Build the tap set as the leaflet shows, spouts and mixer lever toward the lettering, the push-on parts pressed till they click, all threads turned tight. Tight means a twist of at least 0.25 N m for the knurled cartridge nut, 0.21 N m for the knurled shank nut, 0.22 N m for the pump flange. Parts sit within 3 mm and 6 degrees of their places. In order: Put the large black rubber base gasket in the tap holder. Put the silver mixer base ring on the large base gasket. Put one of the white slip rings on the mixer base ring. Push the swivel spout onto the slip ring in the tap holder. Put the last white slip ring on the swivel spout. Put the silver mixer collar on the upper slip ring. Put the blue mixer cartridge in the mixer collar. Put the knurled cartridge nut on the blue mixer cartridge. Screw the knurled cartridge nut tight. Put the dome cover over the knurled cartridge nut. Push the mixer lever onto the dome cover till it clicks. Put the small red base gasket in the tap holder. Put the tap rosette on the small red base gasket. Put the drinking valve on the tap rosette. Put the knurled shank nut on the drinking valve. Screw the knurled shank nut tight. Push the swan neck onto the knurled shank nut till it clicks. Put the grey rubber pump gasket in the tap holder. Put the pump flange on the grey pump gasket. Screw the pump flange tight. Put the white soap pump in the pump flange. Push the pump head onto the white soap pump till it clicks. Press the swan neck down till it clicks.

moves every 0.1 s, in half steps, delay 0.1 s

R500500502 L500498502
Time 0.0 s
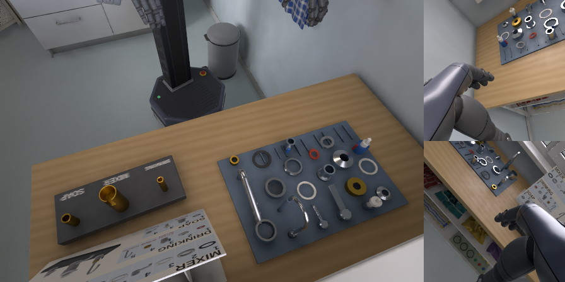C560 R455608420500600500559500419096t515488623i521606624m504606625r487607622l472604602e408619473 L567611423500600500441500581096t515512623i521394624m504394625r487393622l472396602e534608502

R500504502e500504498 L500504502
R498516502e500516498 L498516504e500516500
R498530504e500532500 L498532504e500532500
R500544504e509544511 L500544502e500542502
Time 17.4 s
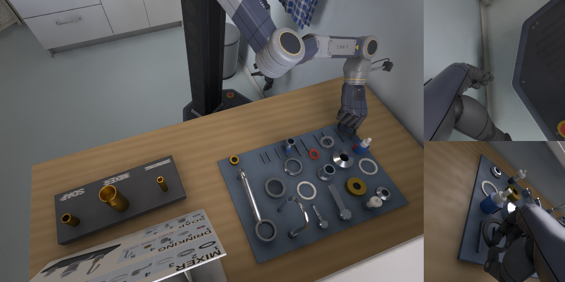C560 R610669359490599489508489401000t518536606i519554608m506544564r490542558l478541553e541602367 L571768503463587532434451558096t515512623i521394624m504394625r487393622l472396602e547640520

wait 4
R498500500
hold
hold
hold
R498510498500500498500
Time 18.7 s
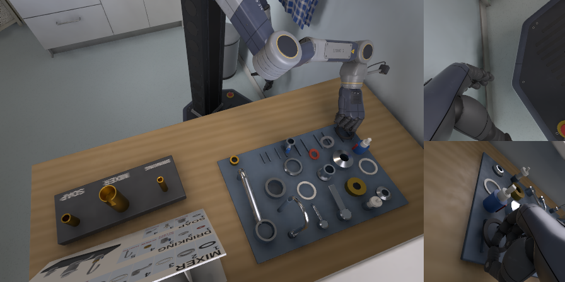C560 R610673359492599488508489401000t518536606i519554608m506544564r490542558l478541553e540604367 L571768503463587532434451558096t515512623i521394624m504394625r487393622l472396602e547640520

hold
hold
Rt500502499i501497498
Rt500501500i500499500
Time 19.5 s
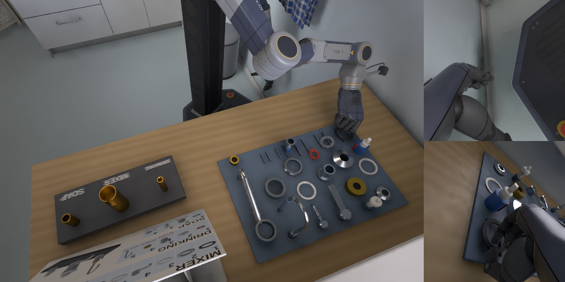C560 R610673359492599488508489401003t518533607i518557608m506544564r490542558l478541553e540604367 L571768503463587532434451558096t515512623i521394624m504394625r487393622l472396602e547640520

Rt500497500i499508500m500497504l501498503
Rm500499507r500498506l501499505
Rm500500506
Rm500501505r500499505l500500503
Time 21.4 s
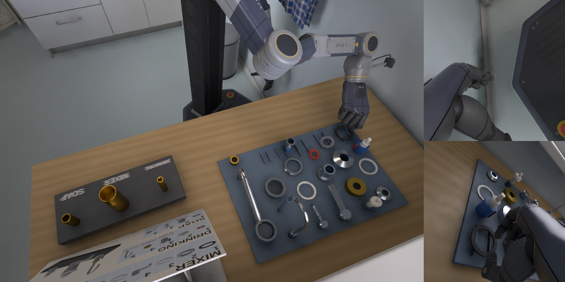C560 R609665359492599488508489401017t518525612i517571616m506542581r490540568l479538561e539602365 L571768503463587532434451558096t515512623i521394624m504394625r487393622l472396602e547640520

Rt498469508i504526505m498556539r497556550l494542546
Rt498477500i503513500m500544517r499557528l492562528
Rt498488498i503507498m500523501r500539506l495550506
Rm500512499r500518498l499527493
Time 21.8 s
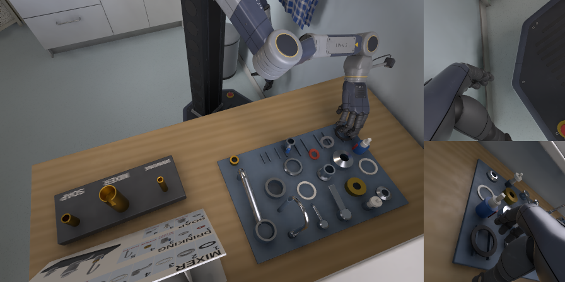C560 R609665359492599488508489401094t516491624i519603625m504597626r487594623l472587609e539602365 L571768503463587532434451558096t515512623i521394624m504394625r487393622l472396602e547640520

Rr500509498l500510495
Rt499505501i501500500m500497500r500501499l500499500
R498480500t500512501i500492500m500488500r500491500l500495503e503484494
R498454500500498500500t500515501i500491500m500488500r500488500l500495503
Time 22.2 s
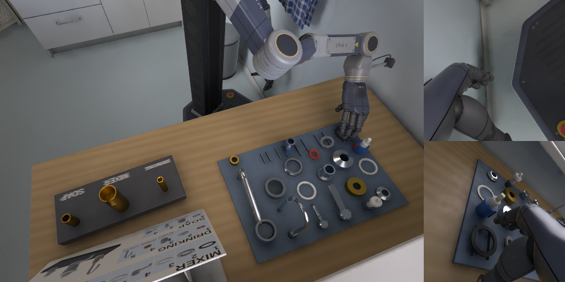C560 R609665359492599488508489401095t515491624i521601626m504602625r487605622l473598606e539600364 L571768503463587532434451558096t515512623i521394624m504394625r487393622l472396602e547640520

R498446498502480500500t500512500i500491499m500489500r500489500l500495502
R498452496504458500500t500505500i500498499m500495500r500496500
R497470494506442499500t500502500i500496500m500496500r500495500l500498501e443476453
R497488494506436499500m500499500e436480456
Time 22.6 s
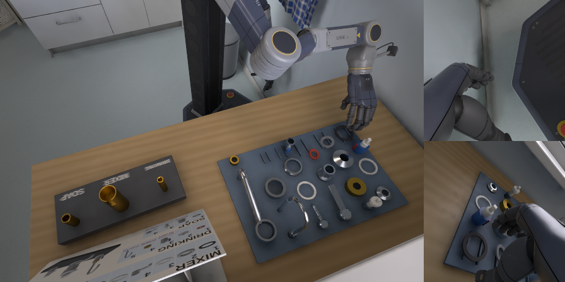C560 R610654358495599489529491405071t515504624i521591625m504590625r487593622l473590609e531595356 L571768503463587532434451558096t515512623i521394624m504394625r487393622l472396602e547640520

R497498494506434499500e428486461
R497500494506432499500
R499498494506432499500e435482472
R499498494506432499500
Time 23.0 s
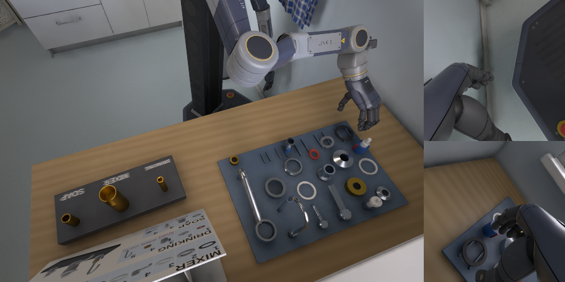C560 R610654357500600492573495432069t515505624i521588626m504589625r487589622l473591609e516591349 L571768503463587532434451558096t515512623i521394624m504394625r487393622l472396602e547640520

R499498494506432501500
R499498494506432501500e468466485
R499498494504438502500
R499498492504444502500e495476494
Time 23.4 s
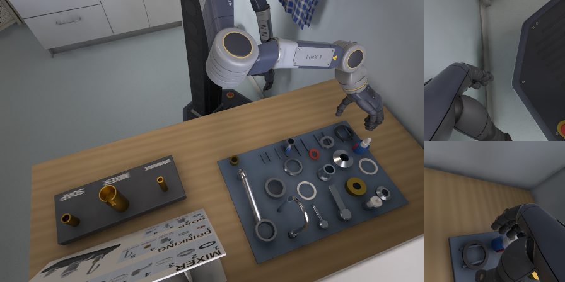C560 R610654356501600496597498477069t515505624i521588626m504589625r487589622l473591609e508585346 L571768503463587532434451558096t515512623i521394624m504394625r487393622l472396602e547641520

R501500492504446502500e498492498
R501504494502446502500
R502512496502446502500
R500528500502460502500
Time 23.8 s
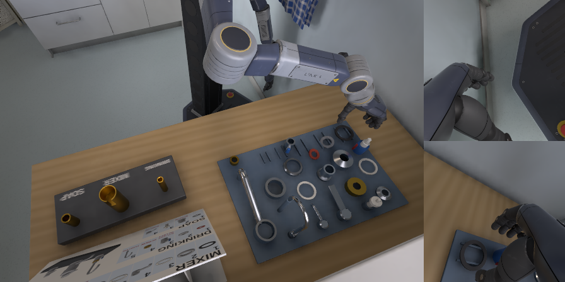C560 R610655354500600499598500518069t515505624i521588626m504589625r487589622l473591609e509588346 L571768503463587532434451558096t515512623i521394624m504394625r487393622l472396602e547641520

R498542502502480500500
R498530502
R498510500500498500500
hold
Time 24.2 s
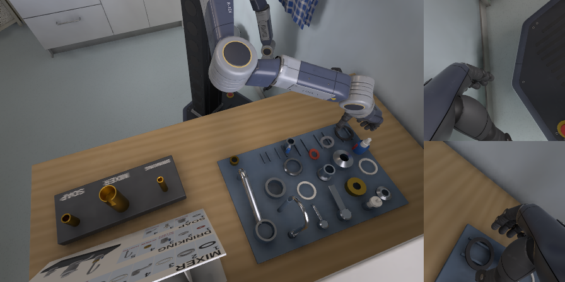C560 R610661354500600501595500532069t515505624i521588626m504589625r487589622l473591609e511594348 L571768503463587532434451558096t515512623i521394624m504394625r487393622l472396602e547641520

hold
R500520502498498500500e509506505
R500542500498496500500e511520511
R500546500e511524511
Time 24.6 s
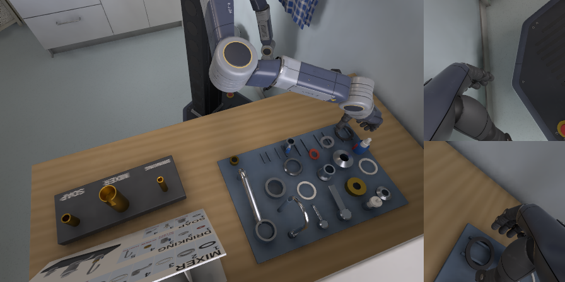C560 R610665354500600500594500533069t515505624i521588626m504589625r487589622l473591609e512596350 L571768503463587532434451558096t515512623i521394624m504394625r487393622l472396602e547640520

R498536500
R498518502
R498504502
hold
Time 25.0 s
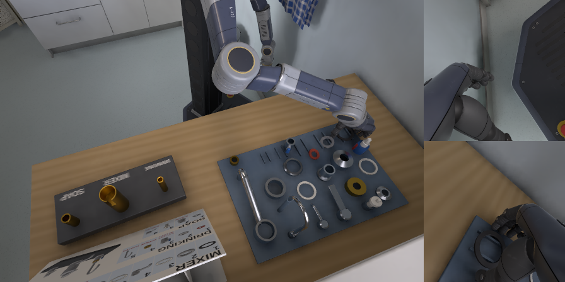C560 R610671354500600500594500534069t515505624i521588626m504589625r487589622l473591609e513599351 L571768503463587532434451558096t515512623i521394624m504394625r487393622l472396602e547640520

hold
hold
hold
R500498502
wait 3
R498498502t500503500i500498500m500498500
hold
hold
Rt500503500i500498500m500498500
hold
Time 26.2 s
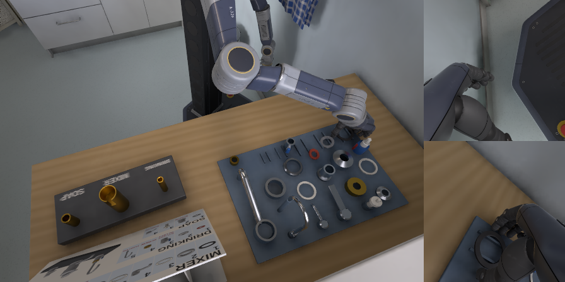C560 R610671354500600500594500534060t515510624i521584626m504585625r487589622l473591609e513599351 L571768503463587532434451558096t515512623i521394624m504394625r487393622l472396602e547640520

Ri500498500
Rt500502500i500498500m500498500
hold
Ri500498500
Rt500502500m500499500
Rm500499500
Rm500499500
Rt501501500m500499500
Rm500499500
Rm500499500
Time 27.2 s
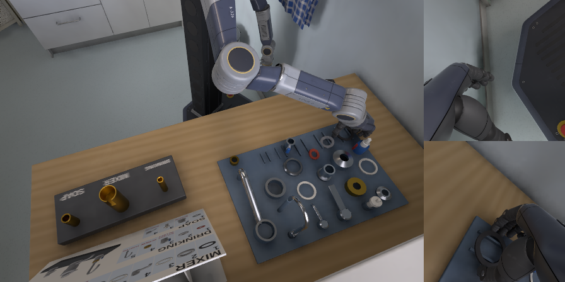C560 R610671354500600500594500534057t516511624i521583626m504583625r487589622l473591609e513599351 L571768503463587532434451558096t515512623i521394624m504394625r487393622l472396602e547640520

Rt500501500m500499500
R500494502
R500468502
R498440500
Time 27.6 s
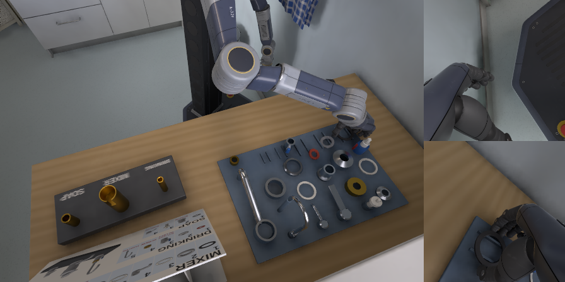C560 R610670354500600500594500534056t516511624i521583626m504582625r487589622l473591609e512598350 L571768503463587532434451558096t515512623i521394624m504394625r487393622l472396602e547640520

R494422499e488452481
R487414493500506500500
R463422473500526500500
R437438452500546500500
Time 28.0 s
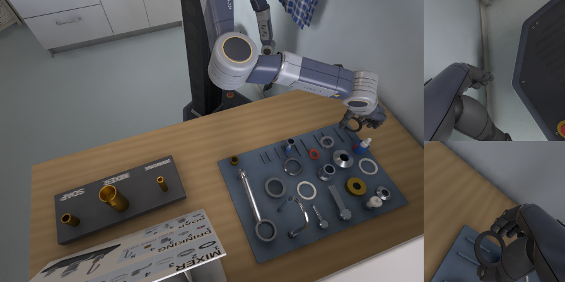C560 R608653352500600499596500529056t516512624i521583626m504582625r487589622l473591609e506586346 L571768503463587532434451558096t515512623i521394624m504394625r487393622l472396602e547641520

R416460436502560500500e410444486
R404478425502568500500e409444495
R400484423500570500500e414446502
R401486425500570500500e423456509
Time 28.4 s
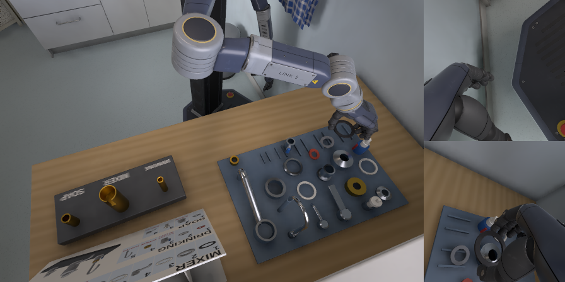C560 R589645337500600500598500482056t516512624i521583626m504582625r487589622l473591609e485574344 L570768503463587532434451558096t515512623i521394624m504394625r487393622l472396602e548640520

R402484423500572500500e431470513
R402484423502572500500e441480516
R402486423502572502500e445484517
R401486425500572502500e453490516
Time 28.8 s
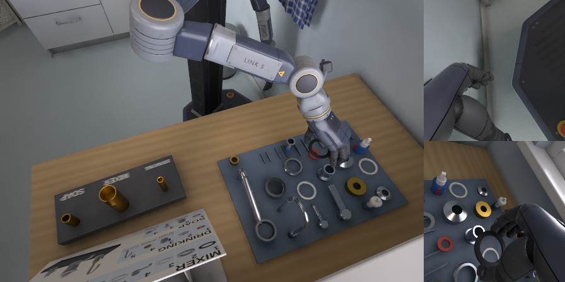C560 R567642319500600500575500434056t516512624i521583626m504582625r487589622l473591609e470569348 L570768503463587532434451558096t515512623i521394624m504394625r487393622l472396602e547641520

R399484429500572500500e463492516
R397484433500574500500e465488515
R394484442500574500500e469492515
R393484450500574502500e475492512
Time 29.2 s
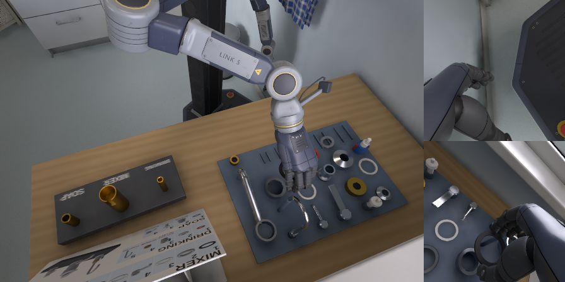C560 R541639302501600500521500402056t516512624i521583626m504582625r487589622l473591609e462567352 L571768503463587532434451557096t515512623i521394624m504394625r487393622l472396602e547641520

R390484458500574502500e479488512
R386484465500574502500e479492512
R383484473500574502500e481492512
R382484483500572500500e479490514
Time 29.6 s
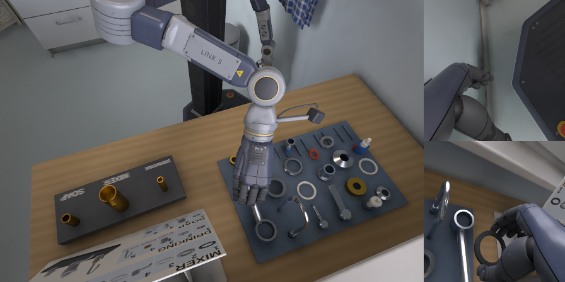C560 R515635294500600500465500406056t516512624i521583626m504582625r487589622l473591609e456565355 L570768503463587532434451558096t515512623i521394624m504394625r487393622l472396602e547640520

R381486491500572500500e475496516
R379484495500574500500e479498514
R377484500500574500500e481494514
R376484502502574502500e483494514
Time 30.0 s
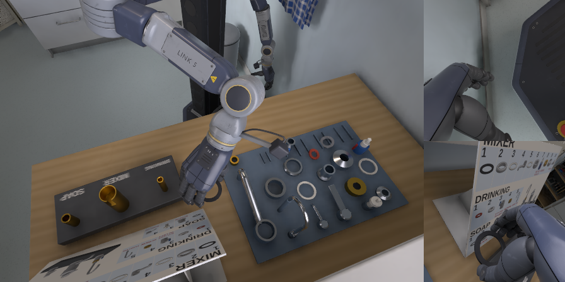C560 R491632292501600499424500435056t516512624i521583626m504582625r487589622l473591609e451564359 L570768503463587532434451558096t515512623i521394624m504394625r487393622l472396602e548640520

R376484504502572502500e485502511
R378484503500572500500e487506509
R376484504500574500500e492506505
R376486502500572500500e500504500
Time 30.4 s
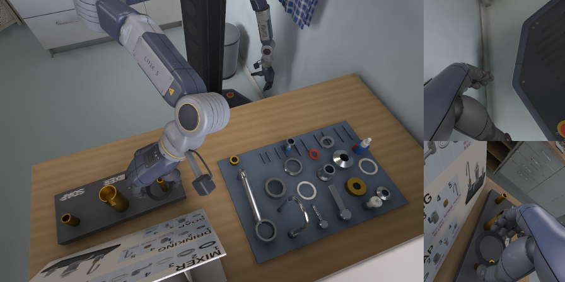C560 R463629292501600500401500486056t516512624i521583626m504582625r487589622l473591609e448564361 L570768503463587532434451557096t515512623i521394624m504394625r487393622l472396602e548640520

R382496501500570500500
R392506502500564502500
R430526503500542502500
R468540503500518502500
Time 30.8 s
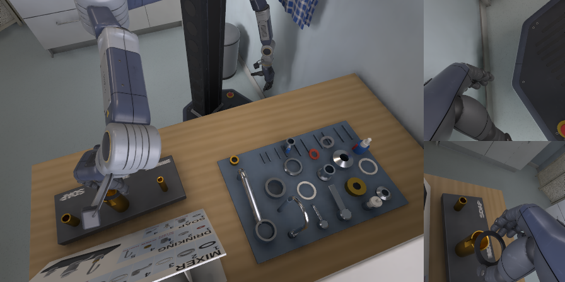C560 R438630293501600500407501536056t516512624i521583626m504582625r487589622l473591609e450569359 L570768503463587532434451557096t515512623i521394624m504394625r487393622l472396602e547641520

R490528503
R498508502
R500498502498500500500
hold
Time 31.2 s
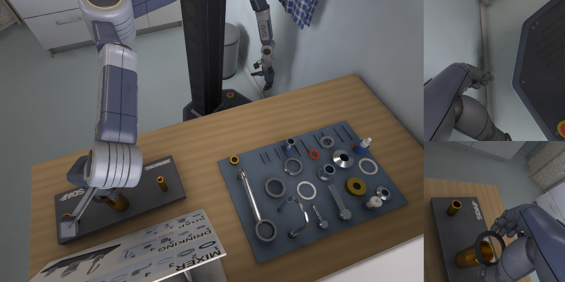C560 R436635293500600500408500540056t516512624i521583626m504582625r487589622l473591609e451571359 L570768503463587532434451558096t515512623i521394624m504394625r487393622l472396602e547641520

R500500502500500500500
R502512502
R504522504
R502522504
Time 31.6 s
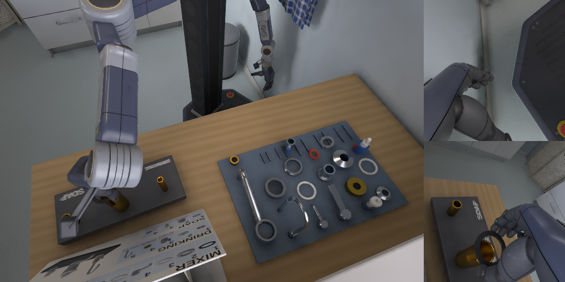C560 R436638293500600500408500540056t516512624i521583626m504582625r487589622l473591609e451573358 L570768503463587532434451557096t515512623i521394624m504394625r487393622l472396602e547641520

R502516502
R500510502
R500510502
Re504496498
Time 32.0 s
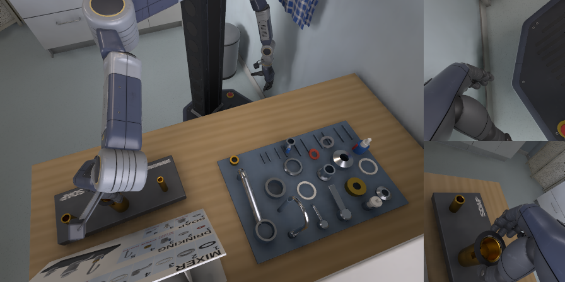C560 R436641293500600500408500540056t516512624i521583626m504582625r487589622l473591609e452575358 L570768503463587532434451557096t515512623i521394624m504394625r487393622l472396602e547641520

hold
hold
hold
hold
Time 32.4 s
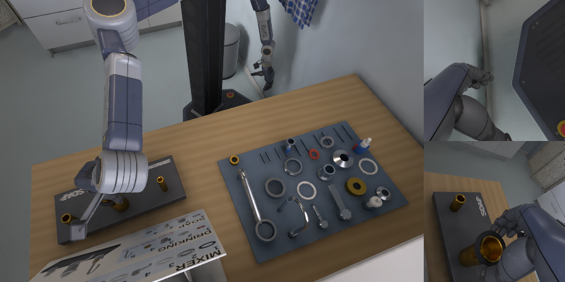C560 R437642293500600500408500540056t516512624i521583626m504582625r487589622l473591609e452574358 L570768503463587532434451558096t515512623i521394624m504394625r487393622l472396602e548640520

hold
R500516504
R500534504m500499500
R500540502
R498540502t500502500
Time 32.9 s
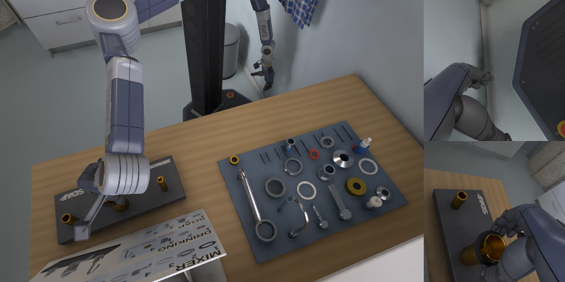C560 R437647293500600500408500540056t516511624i521583626m504582625r487589622l473591609e453578357 L570768503463587532434451558096t515512623i521394624m504394625r487393622l472396602e548640520

R500540502
R500538502
R500534502
R500528504
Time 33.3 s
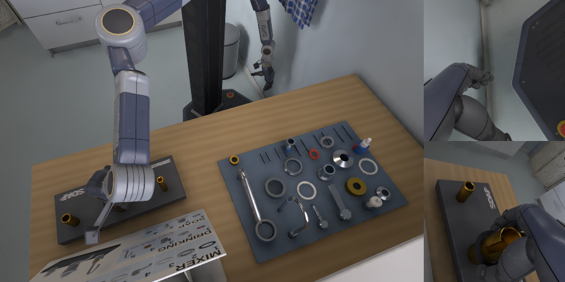C560 R437656293500600500408500540056t516512624i521583626m504582625r487589622l473591609e456583357 L570768503463587532434451558096t515512623i521394624m504394625r487393622l472396602e548640520

R500514502
hold
hold
Rt500501500
hold
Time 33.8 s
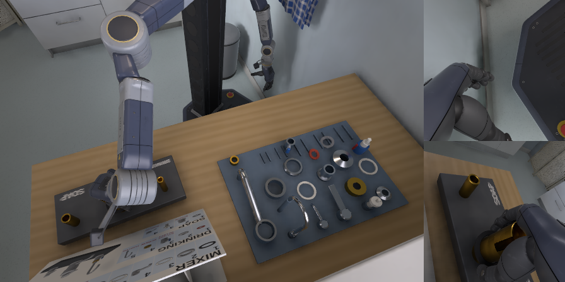C560 R437659293500600500408500540056t516512624i521583626m504582625r487589622l473591609e456585356 L570768503463587532434451558096t515512623i521394624m504394625r487393622l472396602e548640520

Rt500501500
Rt500501500m500500501
Rt500498500i500502500m500502500r500502500l500501499
Rt500497500i500503500m500503500r500503500l500503499
Rt500496500i500504500m500504499r500504500l500504499
Rm500504500r500501500l499503499
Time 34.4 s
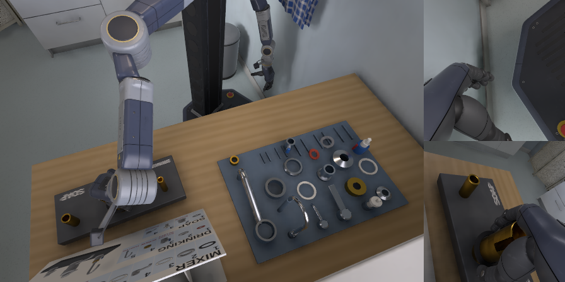C560 R437659292500600500408500540060t516510624i521585626m504584626r487591622l473591608e456584356 L570768503463587532434451558096t515512623i521394624m504394625r487393622l472396602e548640520

Rt499497500r500497500l500499500
Rm500501500r500495500l500497501
hold
Rl499501500
